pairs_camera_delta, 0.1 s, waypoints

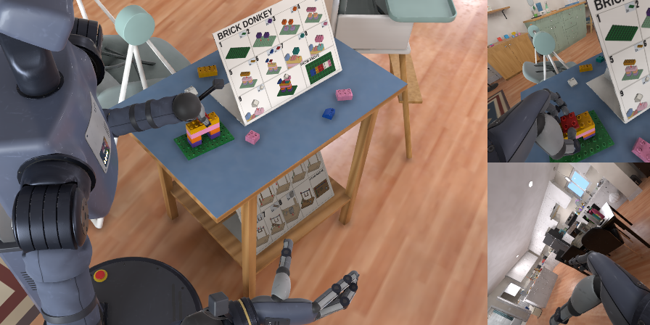R 124 163 879, 51 -71 49, 86 41 -29, 96, tips 15 -12 123, 21 106 124, 4 106 125, -13 107 122, -28 104 102. L -122 -132 1571, 33 44 83, 52 65 -55, 16, tips 18 -24 108, 18 -65 109, 6 -45 63, -10 -43 56, -22 -42 51. Base. Camera 1936, -1 -64 -77

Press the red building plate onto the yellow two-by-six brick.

R: position x=+1 y=+1 z=+0 | L: position x=-1 y=+3 z=+3 rotation rx=+0.0 ry=+0.4 rz=+0.4 grip=-15 thumb thumb_x=-1 thumb_y=-2 thumb_z=-3 index index_x=+1 index_y=+8 index_z=-4 middle middle_x=+0 middle_y=+0 middle_z=+0 ring ring_x=+0 ring_y=+1 ring_z=+0 little little_x=+0 little_y=+0 little_z=+0 | base forward=+0 left=+0 turn_left=+0.0
